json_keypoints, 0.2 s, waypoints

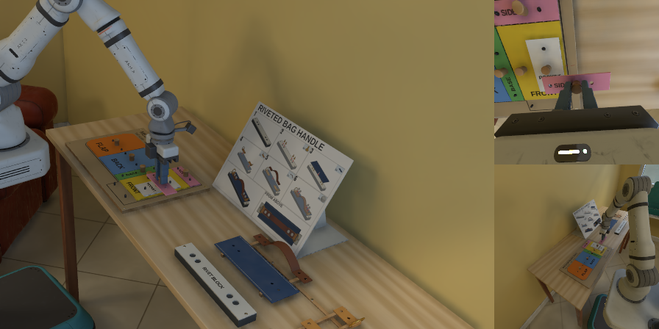R 343 -420 87, 1 0 -100, -15 -99 0, 17. Camera -551 -1620 955, 63 61 -47, 73 -68 9
{"arm": {"points": [342.6, -419.4, 207.4, 346.2, -401.2, 87.4, 340.6, -438.2, 87.5]}}

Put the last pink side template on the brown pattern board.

{"arm": {"points": [300.7, -363.4, 206.2, 302.5, -352.9, 86.3, 299.5, -373.0, 86.2]}}
